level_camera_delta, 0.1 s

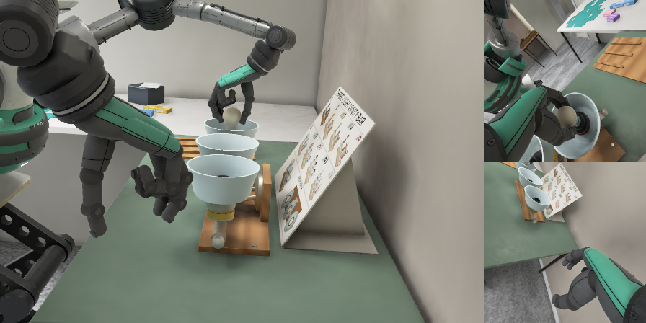R -101 224 506, 1 100 -1, 75 0 66, 62, tips 14 8 124, 23 85 125, 6 85 126, -10 40 66, -22 39 60. L -9 279 1224, -1 100 0, 97 1 -25, 35, tips 16 -20 124, 24 -70 125, 6 -70 125, -10 -43 56, -22 -42 51. Base. Camera 457, 2 30 95, 100 -6 0

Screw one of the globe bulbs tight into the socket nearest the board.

R500500500500500500501t500500500i500500500m500500500r500500499l501500500 L500499500500494500503t500501500i500498500m500498500r500501500l501501501 B500500500
